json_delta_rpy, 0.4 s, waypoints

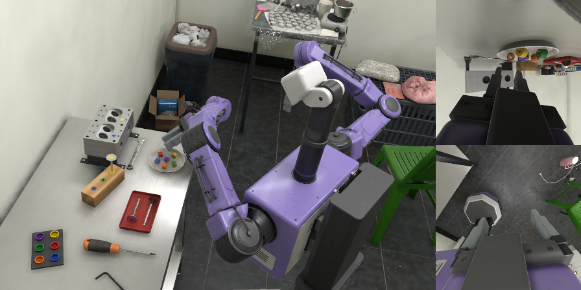R 332 -423 135, 0 0 -100, 0 -100 0, 94. L 553 14 59, 39 76 -52, -82 54 18, 30. Camera -304 906 1140, 44 -61 -66, -76 -65 10

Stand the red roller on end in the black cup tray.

{"right": {"position": {"x": 0.0, "y": 0.1, "z": 0.0}}, "left": {"position": {"x": 1.3, "y": 4.2, "z": -6.2}, "rotation": {"roll": 0.1, "pitch": 0.2, "yaw": -0.1}, "grip": 0.22}}
